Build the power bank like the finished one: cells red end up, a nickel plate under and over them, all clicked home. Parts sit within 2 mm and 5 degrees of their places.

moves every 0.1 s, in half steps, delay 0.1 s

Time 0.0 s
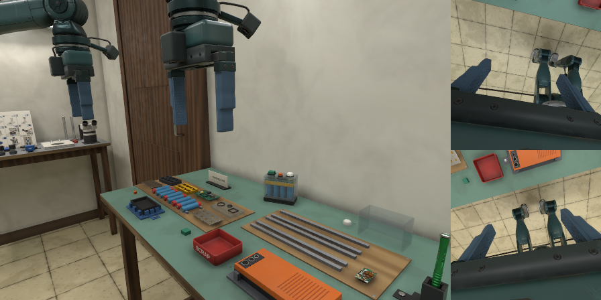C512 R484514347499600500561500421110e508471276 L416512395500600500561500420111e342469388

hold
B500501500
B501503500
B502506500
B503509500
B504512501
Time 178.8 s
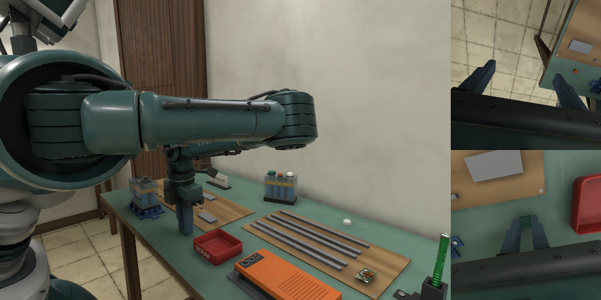C512 R465587407500600500567500426019e519513359 L388552519500600500564500423096e322507483

R479452519500502500500
R464452535
R448450551500504500500
R441446560
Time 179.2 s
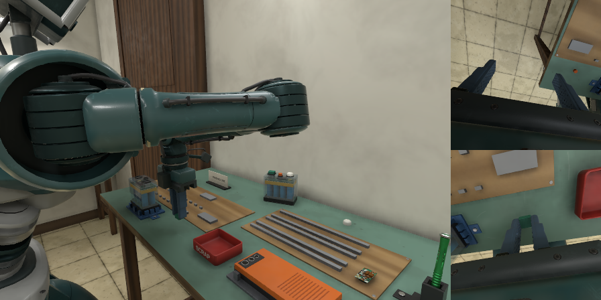C512 R460577413500600500567500426019e518508364 L388552519500600500564500423096e322507483

R435444563500502500500
R434442565500504500500
R434442565
R435444563502502501500
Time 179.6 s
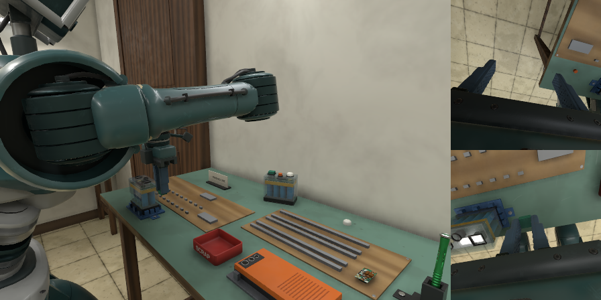C512 R446565426501600500565499424019e508503381 L388552519500600500564500423096e322507483

R442452558502502501500
R451462550
R465490536500502500500
R481514520500502500500
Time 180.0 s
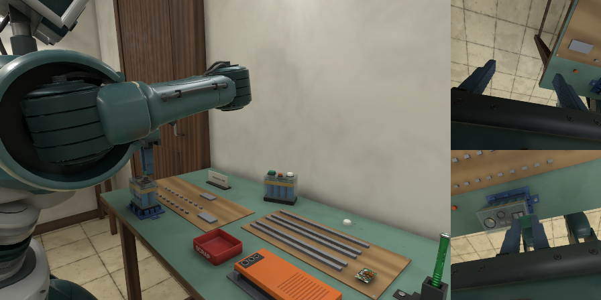C512 R434556438500600500564500423019e497498393 L388552519500600500564500423096e322507483

R492518509
hold
hold
hold
R498508499500500503500
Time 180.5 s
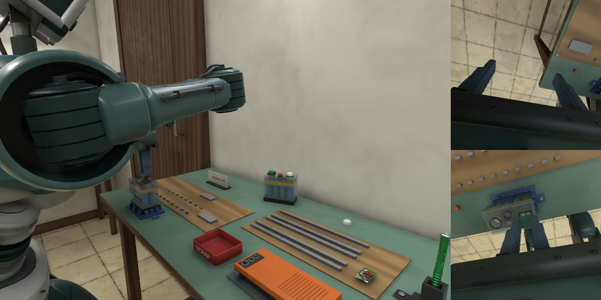C512 R432558440500600500563500422019e494499396 L388552519500600500564500423096e322507483

R497516497499500504500
R498516499
R500512500
R502510501
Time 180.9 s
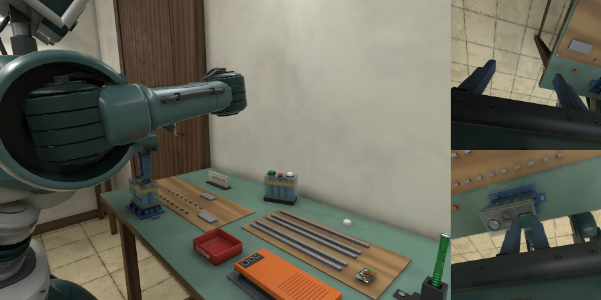C512 R432561439498600499563501422019e494501395 L388552519500600500564500423096e322507483

R503510500
R502512501
R500514500
R502526501
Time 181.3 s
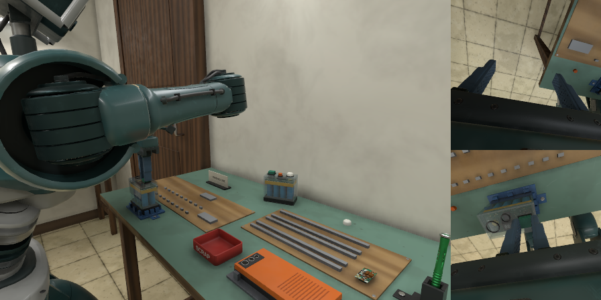C512 R432562439498600499563501422019e494502395 L388552519500600500564500423096e322507483

R502536501
R502540501
R502542501
R502538501
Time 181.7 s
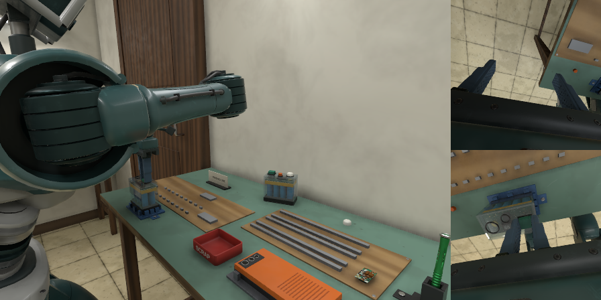C512 R432564439498600500563501422019e494503396 L388552519500600501564500423096e322507483

R502532501
R502518501
R502502501
R502494501
R502490501
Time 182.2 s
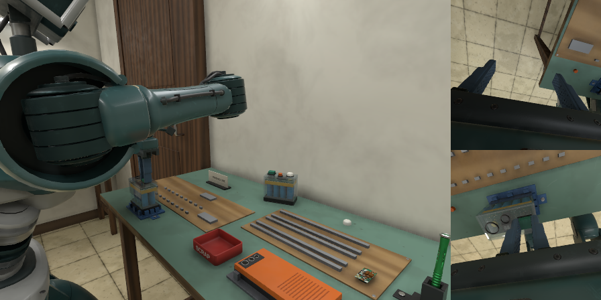C512 R432564439498600499563501422019e494503396 L388552519500600500564500423096e322508483

R500488500
hold
hold
hold
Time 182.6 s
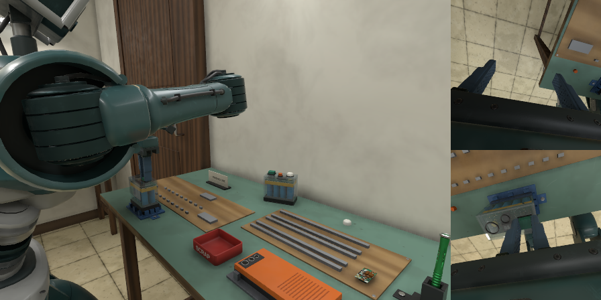C512 R432562439498600499563501422019e494502396 L388552520500600500564500423096e322507483

R500504500
R500508500502500501510
R501506498502500501508
hold
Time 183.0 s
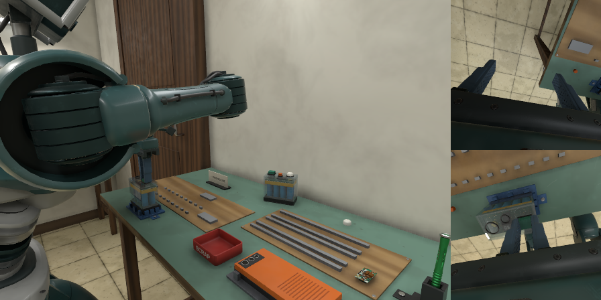C512 R432563439498600500563501422023e494503395 L388552519500600500564500423096e322507483

R500502500
R499500502
R500484500
R503466497
R517458486
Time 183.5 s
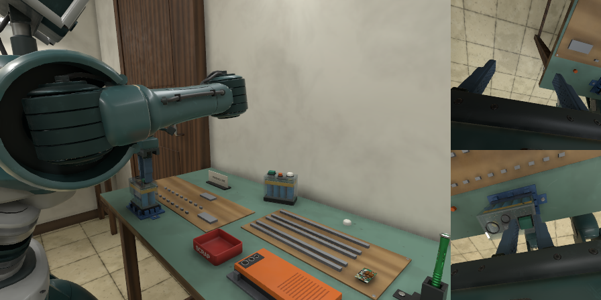C512 R432561439498600500563502422027e495501395 L388552519500600500564500423096e322507483

R533460473
R554472456
R570488443498500499500 L503502497500500500460
R578496437e559492424 L507508485500502500460
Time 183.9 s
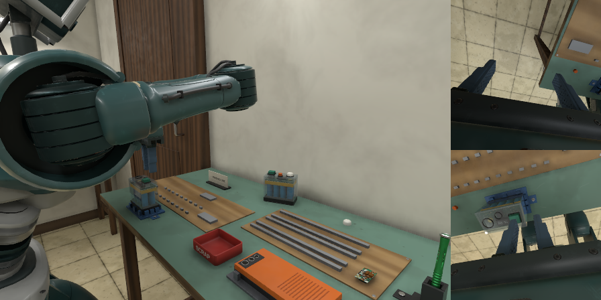C512 R439554434498600500563502422027e501498389 L388552520500600500564500423096e322507483

R579496435 L516518471500506500460
R580496434 L523528457500508500460
R580496434 L529534446500510500460
R580496434500500497500 L535540435500512500460
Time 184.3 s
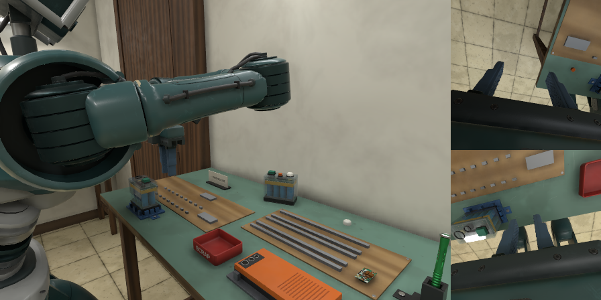C512 R456553420498600500563501422027e514498371 L391555514500600500561500421068e322507483

R579496435 L540544429500512500466
R579496435 L541548425500512500500
R579496435 L541548425500514500500
R579496435e509506388 L540546426498514499500
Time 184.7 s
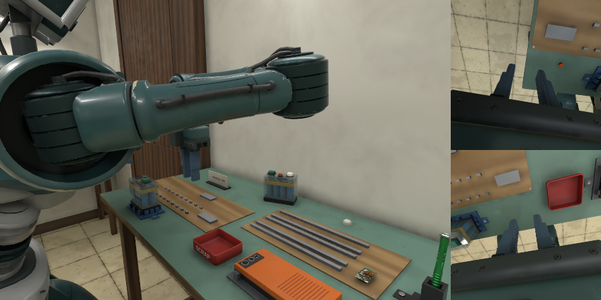C512 R473552407499600500563501422027e521499348 L398565499500600501554501416032e325508485

R576496438e501504392 L538546428498514499500
R568496445e494504407 L534542437500512500500
R558496452 L526540449500510500500
R546498463 L515538469500508500500
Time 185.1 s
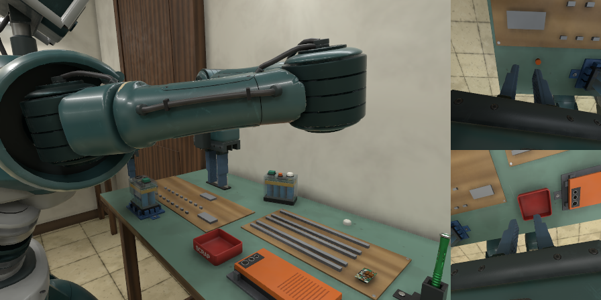C512 R491551392499600500563501422027e521501321 L407575483500600501545501410025e333512491

R534500471 L507536485
R520500485 L504522495498502499500
R507498495 L501508498
hold
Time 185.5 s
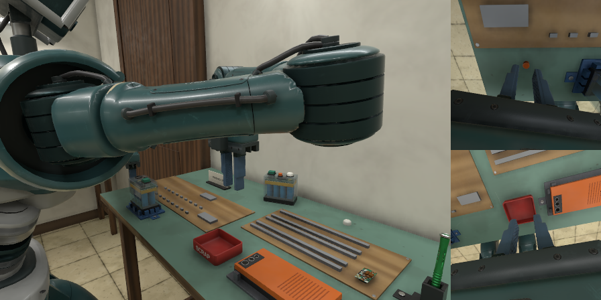C512 R497551387499600500563501422027e520502315 L409581480500600500542500409025e335514492

L499500502
hold
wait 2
R499500502
hold
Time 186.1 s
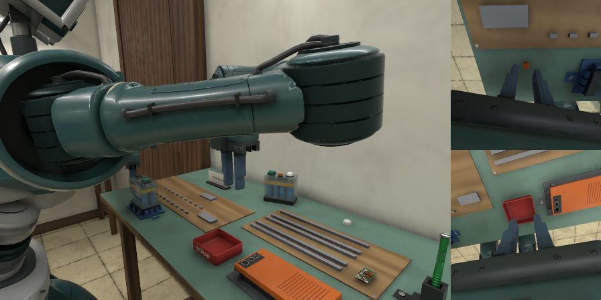C512 R497551387500600500563500422027e520502316 L408581480501600500542500409025e335514492

hold
hold
L501512498
L503522500
L502524501
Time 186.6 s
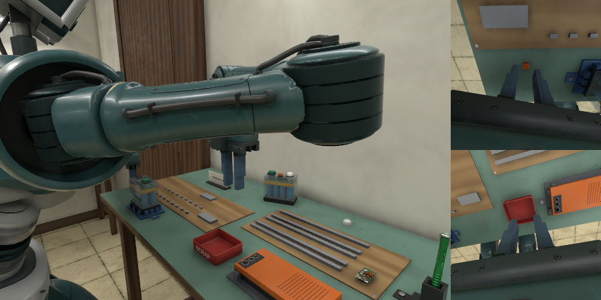C512 R497551387500600500563500422027e520502316 L409582480501600500542500409025e335514492

L502516501
L500510500502500501500
L500506500
hold
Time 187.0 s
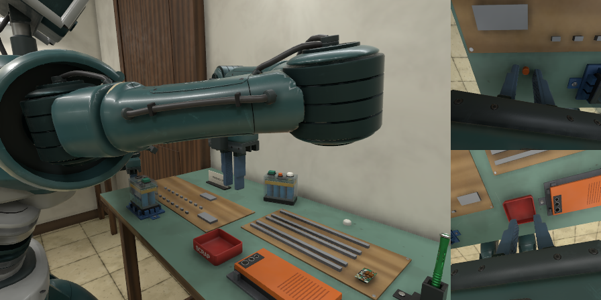C512 R497551387500600500563500422027e520502316 L409586480500600500542500409025e336515492

hold
L500500500500502500483
hold
hold
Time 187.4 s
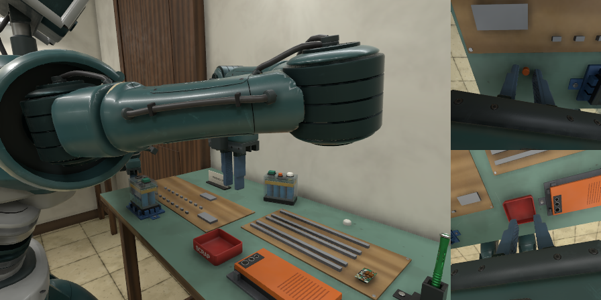C512 R497551387500600500563500422027e520502316 L409586480500600500541500409018e337515493

hold
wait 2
L500500500500498500496
hold
hold
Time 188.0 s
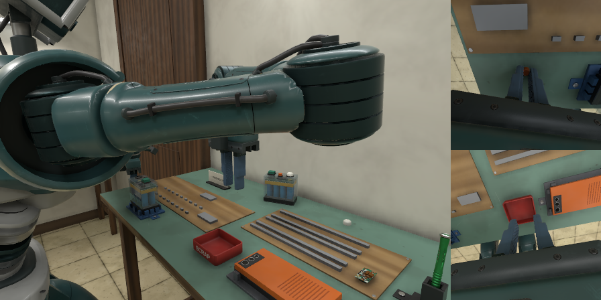C512 R497551387500600500563500422027e520502316 L409586480500600500542500409011e337515493

hold
hold
L500482500
L501462498500498500500
L503442497500494500500
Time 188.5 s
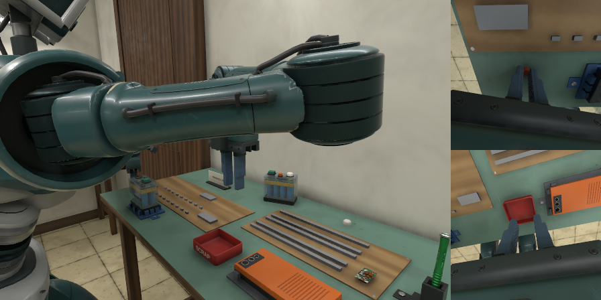C512 R497551388500600500563500422027e520502316 L409584480500600501542500409011e336515492

L505432494498492499500
L514422480498490499500
L524416465500488500500
L537426445499486502500e558492530
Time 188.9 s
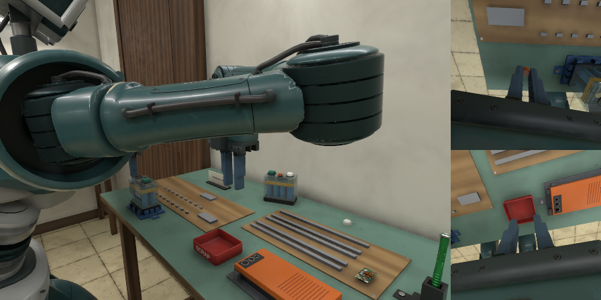C512 R496551387500600500563500422027e520502316 L411568477501600500548500412011e336513492

L546444429499486502500
L552464418500486500500
L554480415498488499500
L549492421498488499500
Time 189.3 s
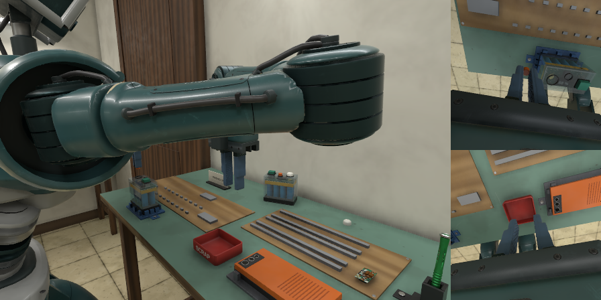C512 R497551387500600500563500422027e520502316 L420558462500600501556501417011e353512499

L543498432498490499500e599502509
L534500445498492499500e577498504
R500500500 L526500459497494500500
L513500477
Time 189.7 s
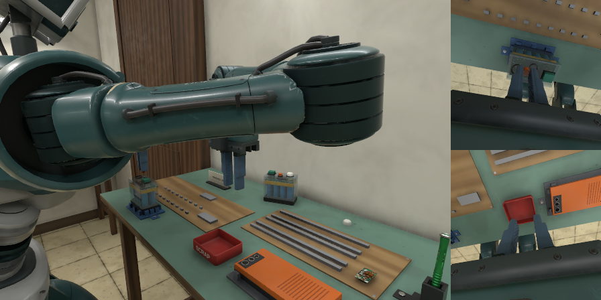C512 R497551387500600500563500422027e520502316 L428557449500600501562500421011e374512502

L504500493500498500500
L500500500
hold
L500502500
L501510498500502500500
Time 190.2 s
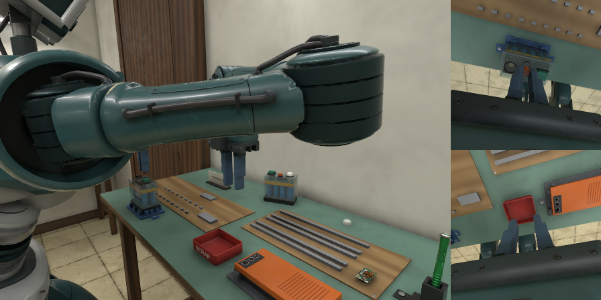C512 R497551387500600500563500422027e520502316 L429557447500600500563500422011e378512501

L501518498
L501518498
L500512500
L502510501
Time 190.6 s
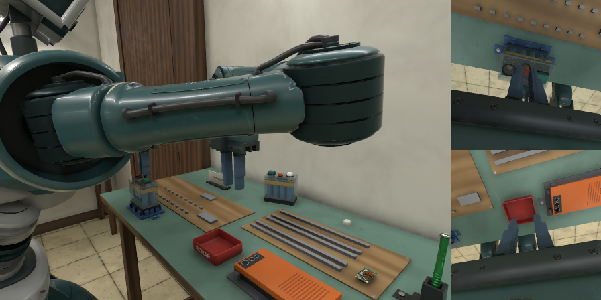C512 R497551387500600500563500422027e520502316 L429560447500600500562500422011e379514501

L502508504
L502510501
L500516500
L498528499502500501500
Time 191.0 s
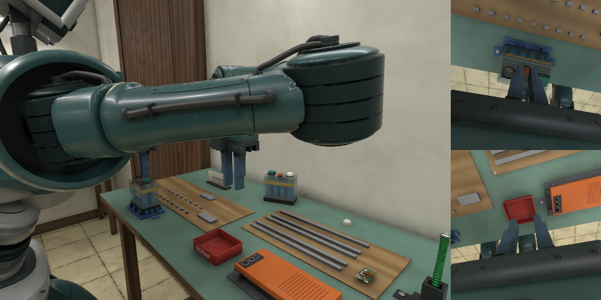C512 R496551387500600500563500422027e520502316 L430561447500600501562500422011e378515501

L498538499
L499542502
L499538502
hold
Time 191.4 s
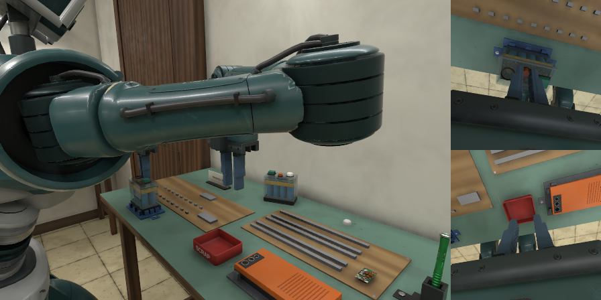C512 R496551387500600500563500422027e520502316 L430563447501600502562501422011e379516501

L497532500499500502500
L498518499
L498502499
L498494499
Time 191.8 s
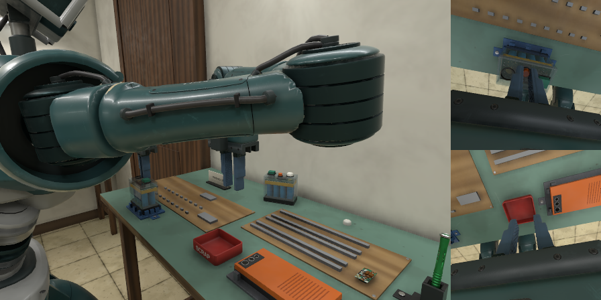C512 R496551387500600500563500422027e520502316 L430562447501600502562501422011e378516501

L500490500
L500490500
hold
hold
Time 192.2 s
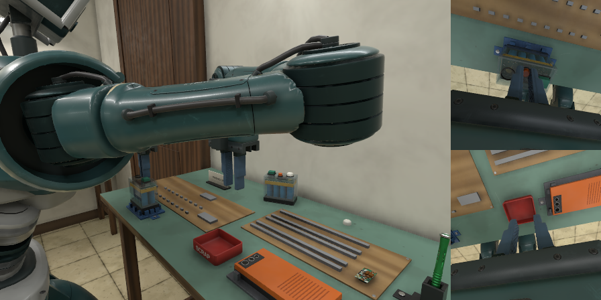C512 R497551387500600500563500422027e520502316 L430562447500600501562501422011e379515501

hold
L500502500
L500508500500500500510
L500506500500500500509
hold
